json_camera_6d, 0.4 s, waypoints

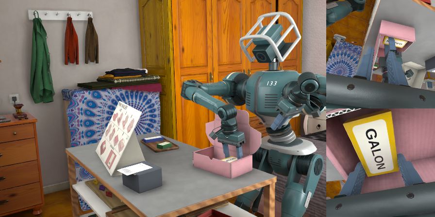R 299 212 1398, 18 95 27, -63 -10 77, 57. L 438 66 1269, -33 75 57, -77 14 -62, 24. Base. Camera 503, -5 -99 -16
{"right": {"position": [0.299, 0.212, 1.398], "rotation": [-0.756, 0.306, -0.579, -0.630, -0.097, 0.770], "gripper": 0.057}, "left": {"position": [0.438, 0.066, 1.269], "rotation": [0.545, 0.646, -0.534, -0.771, 0.137, -0.621], "gripper": 0.024}, "base": [0.000, 0.000, 0.000]}

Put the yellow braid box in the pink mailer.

{"right": {"position": [0.301, 0.241, 1.403], "rotation": [-0.756, 0.304, -0.580, -0.630, -0.096, 0.771], "gripper": 0.055}, "left": {"position": [0.438, 0.066, 1.269], "rotation": [0.545, 0.646, -0.534, -0.772, 0.136, -0.621], "gripper": 0.024}, "base": [0.000, 0.000, 0.000]}
